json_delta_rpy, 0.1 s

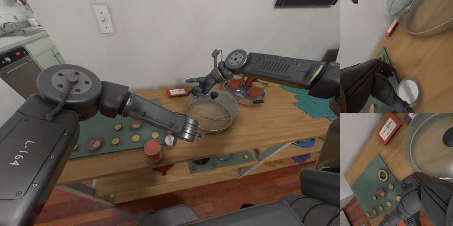R 540 -174 1001, 2 99 -17, 34 -17 -93, 60, tips 13 -10 103, 13 87 104, 5 37 62, -8 34 55, -18 33 50. L 436 -87 811, 1 20 -98, -100 1 -1, 81, tips 13 11 103, 17 -89 104, 3 -82 105, -11 -86 103, -23 -87 86. Base. Head -11 45. Camera 134 -18 1277, 69 -13 -71, -19 -98 0

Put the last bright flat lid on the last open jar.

{"left": {"grip": 0.77, "middle": {"middle_x": 0.0, "middle_y": 5.7, "middle_z": -14.1}, "ring": {"ring_x": 1.0, "ring_y": 12.8, "ring_z": -24.6}, "little": {"little_x": 3.0, "little_y": 21.9, "little_z": -15.5}}}
